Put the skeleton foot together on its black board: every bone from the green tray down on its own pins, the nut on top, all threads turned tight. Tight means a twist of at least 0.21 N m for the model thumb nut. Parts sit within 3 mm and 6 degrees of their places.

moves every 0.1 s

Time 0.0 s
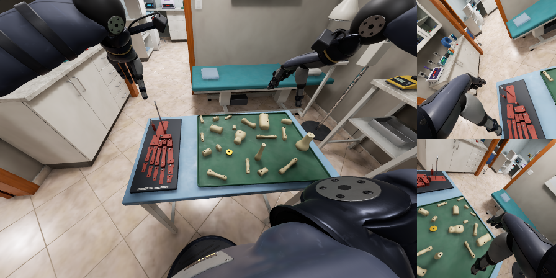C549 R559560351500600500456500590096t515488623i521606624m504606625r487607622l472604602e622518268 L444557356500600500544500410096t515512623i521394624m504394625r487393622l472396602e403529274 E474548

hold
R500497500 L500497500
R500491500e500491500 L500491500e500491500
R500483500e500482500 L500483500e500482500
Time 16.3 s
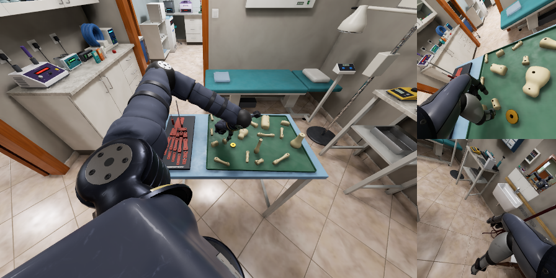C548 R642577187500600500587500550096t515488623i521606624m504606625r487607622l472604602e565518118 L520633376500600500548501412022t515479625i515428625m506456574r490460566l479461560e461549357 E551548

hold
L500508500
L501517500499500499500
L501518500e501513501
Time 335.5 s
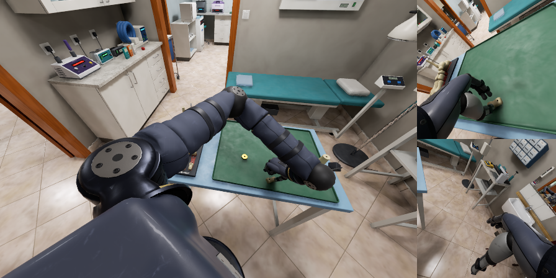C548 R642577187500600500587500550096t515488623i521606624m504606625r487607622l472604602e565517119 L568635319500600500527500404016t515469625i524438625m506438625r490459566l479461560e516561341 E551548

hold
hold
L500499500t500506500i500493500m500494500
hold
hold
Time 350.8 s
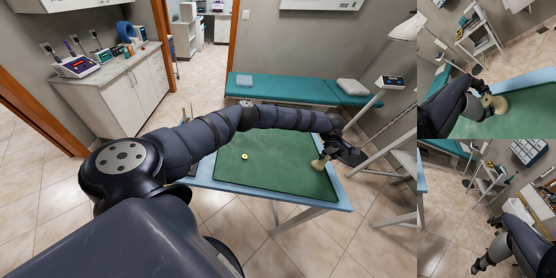C548 R642577187500600500587500550096t515488623i521606624m504606625r487607622l472604602e565518119 L628627338500600500401500485024t515473625i524434625m506434626r490460566l478461559e524568333 E551548

Lt500495498i499501499m500503498
Lt501488497i499503499m500505498r500500498l500500498
Lt501482495i499505498m500508497r500500497l501500497
Lt501484496
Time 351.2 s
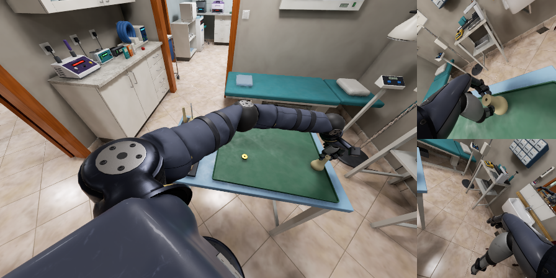C548 R642577187500600500587500550096t515488623i521606624m504606625r487607622l472604602e565518119 L628627338500600500401500485022t516472624i524435625m507435626r490460564l479461558e524568333 E551548

Li499507498r500500497l501499498
Lr500500497l500500498
Lt501484496m499509497l500500498
Lr500500497l500500498
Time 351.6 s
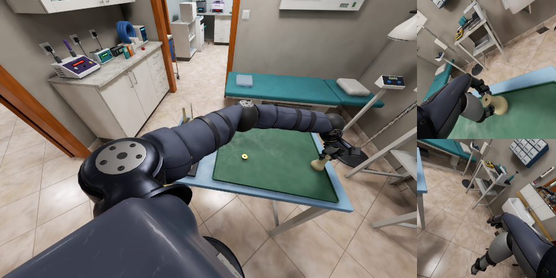C548 R642577187500600500587500550096t515488623i521606624m504606625r487607622l472604602e565518119 L628627338500600500401500485022t516472624i524435625m507435625r490460561l479460555e524568333 E551548

Ll500499498
Ll501501501
hold
Ll501501502
Ll501501502
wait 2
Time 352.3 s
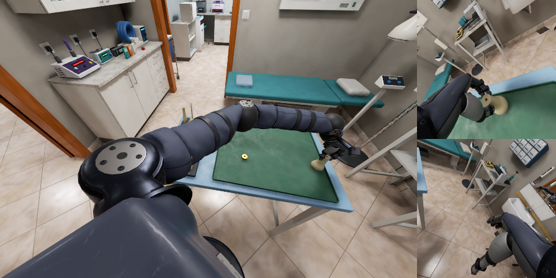C548 R642577187500600500587500550096t515488623i521606624m504606625r487607622l472604602e565518119 L628627338500600500401500485022t516472624i524435625m506435626r491460559l479461556e524568333 E551548

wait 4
L500495500
L499489500
L499485500
L497485501500499500500
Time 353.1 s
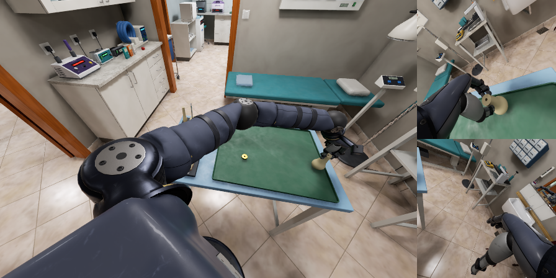C548 R642577187500600500587500550096t515488623i521606624m504606625r487607622l472604602e565518119 L627625337500600500401500485022t516472624i524435625m506435626r491460559l480462556e524566334 E551548

L491487504500497500500
L483489508500496500500
L475489512500495500500
L468489514500493500500
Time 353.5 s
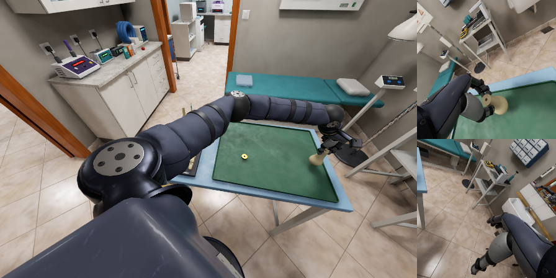C548 R642577187500600500587500550096t515488623i521606624m504606625r487607622l472604602e565518119 L621619340501600500402501479022t516472624i524435625m506435626r491460559l480462556e517563340 E551548

L458487518500490500500e462489527
L451485521499489500500e456487527
Re500500500 L447483523499488500500e451487525
L446483523500487500500e450487521
